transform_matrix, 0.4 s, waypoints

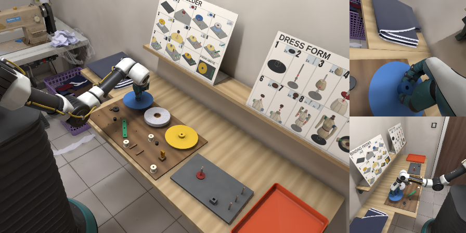R 606 -155 76, 0 0 -100, 78 62 0, 21, tips 15 28 124, 24 63 125, 5 63 125, -10 41 57, -22 42 51. Base. Camera -214 -892 919, 64 40 -66, 58 -81 8
matrix: -0.621 0.784 0.000 0.606 0.784 0.621 -0.004 -0.155 -0.003 -0.003 -1.000 0.076; gripper: 0.021; thumb: 0.015 0.028 0.124; index: 0.024 0.063 0.125; middle: 0.005 0.063 0.125; ring: -0.010 0.041 0.057; little: -0.022 0.042 0.051
base: 0.000 0.000 0.000

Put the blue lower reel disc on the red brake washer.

matrix: -0.518 0.855 0.000 0.571 0.855 0.518 -0.003 -0.242 -0.002 -0.001 -1.000 0.086; gripper: 0.006; thumb: 0.018 0.053 0.114; index: 0.022 0.049 0.120; middle: 0.005 0.050 0.119; ring: -0.010 0.042 0.056
base: 0.000 0.000 0.001
